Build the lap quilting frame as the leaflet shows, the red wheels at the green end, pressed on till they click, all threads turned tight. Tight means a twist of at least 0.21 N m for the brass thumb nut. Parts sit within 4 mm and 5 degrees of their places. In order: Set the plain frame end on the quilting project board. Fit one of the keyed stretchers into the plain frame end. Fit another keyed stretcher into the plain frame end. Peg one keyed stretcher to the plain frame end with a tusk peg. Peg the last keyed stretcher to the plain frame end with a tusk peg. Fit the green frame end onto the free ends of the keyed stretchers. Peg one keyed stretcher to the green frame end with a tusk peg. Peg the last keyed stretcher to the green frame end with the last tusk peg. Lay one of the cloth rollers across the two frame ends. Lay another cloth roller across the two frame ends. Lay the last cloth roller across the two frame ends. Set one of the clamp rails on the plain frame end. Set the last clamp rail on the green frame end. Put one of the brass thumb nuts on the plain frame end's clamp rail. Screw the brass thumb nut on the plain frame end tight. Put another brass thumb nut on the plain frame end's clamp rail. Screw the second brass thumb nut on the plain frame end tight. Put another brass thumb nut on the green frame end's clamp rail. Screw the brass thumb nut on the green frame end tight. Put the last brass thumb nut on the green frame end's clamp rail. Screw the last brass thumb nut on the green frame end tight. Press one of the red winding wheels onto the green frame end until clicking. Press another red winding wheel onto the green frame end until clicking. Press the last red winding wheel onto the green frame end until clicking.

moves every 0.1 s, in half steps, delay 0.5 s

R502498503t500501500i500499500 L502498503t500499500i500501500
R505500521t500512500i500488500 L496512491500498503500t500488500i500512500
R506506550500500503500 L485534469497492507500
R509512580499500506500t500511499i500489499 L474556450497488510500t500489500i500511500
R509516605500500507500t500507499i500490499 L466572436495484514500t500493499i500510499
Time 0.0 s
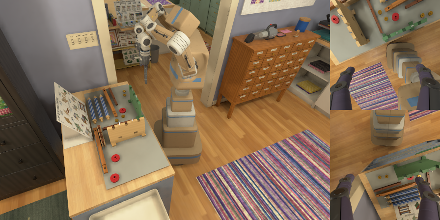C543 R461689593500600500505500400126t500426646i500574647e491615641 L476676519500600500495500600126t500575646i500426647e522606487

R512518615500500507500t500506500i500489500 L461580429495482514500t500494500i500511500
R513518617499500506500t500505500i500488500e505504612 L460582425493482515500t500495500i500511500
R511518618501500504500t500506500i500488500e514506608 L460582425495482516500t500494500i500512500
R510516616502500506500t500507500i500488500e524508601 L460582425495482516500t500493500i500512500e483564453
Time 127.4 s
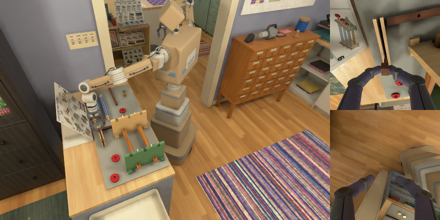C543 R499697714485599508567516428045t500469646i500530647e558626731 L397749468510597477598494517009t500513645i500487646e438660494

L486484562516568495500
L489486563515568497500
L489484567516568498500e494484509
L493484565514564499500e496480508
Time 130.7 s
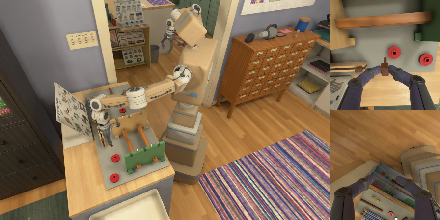C543 R512697651484599506576516437045t500469646i500530647e568627675 L426741430504600502540501408009t500513645i500487646e475653430

B480524509
L506500491500500500500 B475531512
B471536514
B468541514
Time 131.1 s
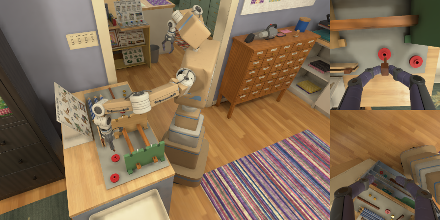C543 R512698647484599505577515438045t500469646i500530647e568627670 L429741425504600502541500409009t500513645i500487646e478653425

B465544515
B462546517
L518494497 B463545518
L506498505 B465543517
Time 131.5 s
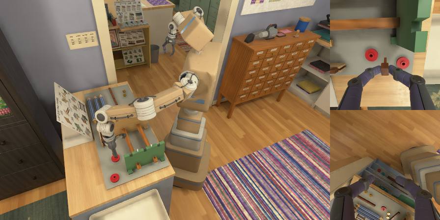C543 R514697634484599505578516440045t500469646i500530647e570627660 L437741410504600502543500410009t500513645i500487646e485653412

L502500506 B468540515
B471537513
L511496502 B475531512
B481523509
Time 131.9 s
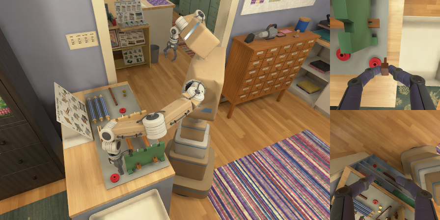C543 R518697611483598505581516444045t500469646i500530647e575627640 L450741383503600502547500412009t500513645i500487646e503653384

B487516506
B493509503
hold
hold
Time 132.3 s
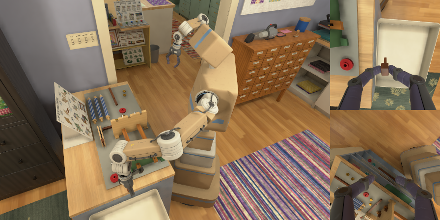C543 R522697588484599504583516447045t500469646i500530647e578627620 L465741358504600502551500414009t500513645i500487646e517653362

hold
L510498500
hold
hold
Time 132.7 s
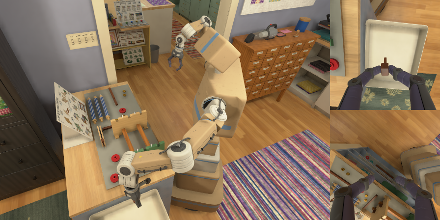C543 R525697578484599503584516449045t500469646i500530647e580627611 L472741347503600502553500415009t500513645i500487646e524653352

hold
R506502501500500500500 L508498504500502500500
L508494521502518503500
L506490543505538506500
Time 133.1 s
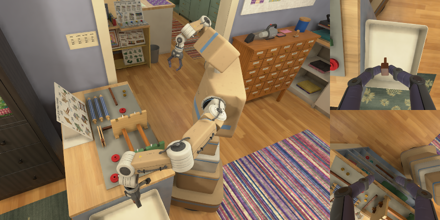C543 R525697578484599503584516449045t500469646i500530647e580627611 L473741347504600502553500415009t500513645i500487646e524653351

L505488561509554509500
L506486573510564510500
L506486577510570510500
L506486577510570510500
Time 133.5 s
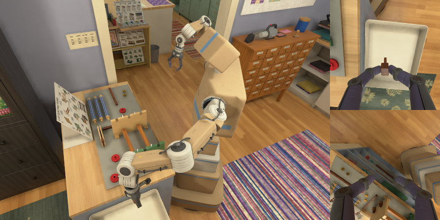C543 R525697578484599504584516449045t500469646i500530647e580627611 L473741347504600502552500415009t500513645i500487646e524653352

L505486575510568510500
L505486575509568513500
L505486575509566516500
L506486577507568517500
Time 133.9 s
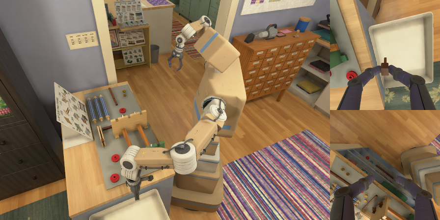C543 R525697579484599504584516449045t500469646i500530647e580627611 L472739361498600508512508401009t500513645i500487646e528652349

L505486575506568518500
L504488574506566518500
L502500575507562517500
L498518573506554515500
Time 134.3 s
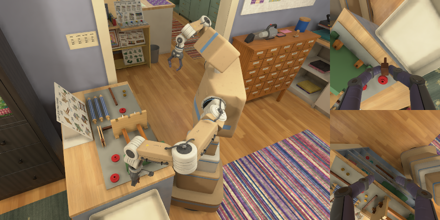C543 R525697579484599504584516449045t500469646i500530647e580627611 L472736377496599515461512409009t500513645i500487646e528652349

L495538558504536509500
L493552542502518506500
L494554529502506503500
L497546520
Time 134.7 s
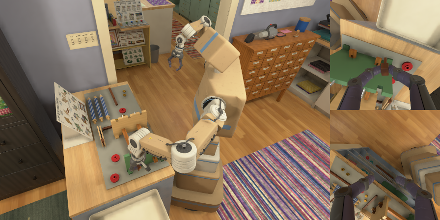C543 R525697579484599504584516449045t500469646i500530647e580627611 L472734393492597522421507439009t500513645i500487646e525651351

L501526509
hold
hold
hold
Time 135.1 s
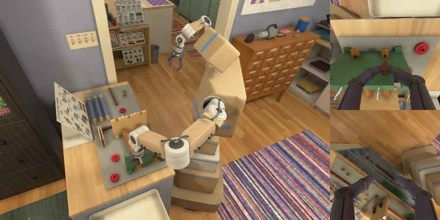C543 R525697579484599504584516449045t500469646i500530647e580627611 L469742405491596526409503459009t500513645i500487646e519654356

hold
hold
L505502496
Lt500472485i500542470
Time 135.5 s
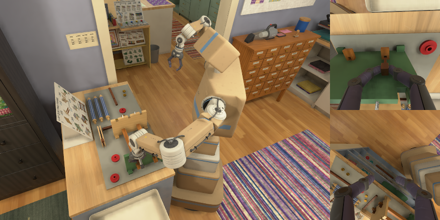C543 R525697579484599504584516449045t500469646i500530647e580627611 L469747407491596527409503459009t500513645i500487646e518655357

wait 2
L504500499
L504504502
L502506506
L502508506
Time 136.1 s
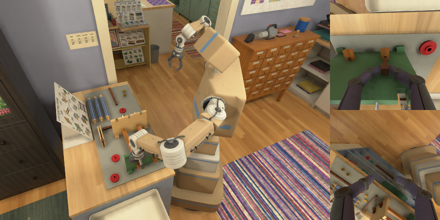C543 R525697579484599504584516449045t500469646i500530647e580627611 L469747406491596527409503458009t500513645i500487646e518655356

L502508503
L504510502
L504510499
L504510499
L503510500
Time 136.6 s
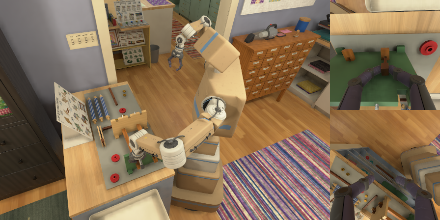C543 R525697579484599504584516449045t500469646i500530647e580627611 L469748407491596527409503458009t500513646i500488646e517656357

L503510500
L504510499e476500525
L504510499
L504510499
